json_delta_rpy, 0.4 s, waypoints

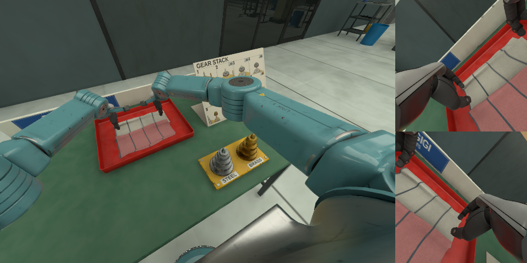R 732 -136 72, 5 0 -100, 100 1 5, 14, tips 15 26 125, 16 67 125, 7 43 74. L 729 59 73, 5 0 -100, -100 -1 -5, 14, tips 15 -27 124, 15 -68 125, 7 -43 74. Base. Camera 153 -38 523, 60 -32 -73, -48 -88 0

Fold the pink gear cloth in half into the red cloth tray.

{"right": {"position": {"x": -24.7, "y": -0.3, "z": -1.7}, "rotation": {"roll": -0.1, "pitch": 2.9, "yaw": 2.5}, "grip": 0.07, "thumb": {"thumb_x": 0.0, "thumb_y": 6.0, "thumb_z": 0.0}, "index": {"index_x": 0.0, "index_y": -4.0, "index_z": 0.0}, "middle": {"middle_x": 0.0, "middle_y": 0.0, "middle_z": 0.1}}, "left": {"position": {"x": -26.7, "y": 0.6, "z": -1.2}, "rotation": {"roll": 0.5, "pitch": 3.1, "yaw": -2.5}, "grip": 0.10, "thumb": {"thumb_x": 0.0, "thumb_y": -3.0, "thumb_z": 0.0}, "index": {"index_x": 0.0, "index_y": 4.0, "index_z": 0.0}, "middle": {"middle_x": -0.1, "middle_y": -0.1, "middle_z": -0.2}}, "base": {"forward": 0.2, "left": -0.1, "turn_left": 0.0}}
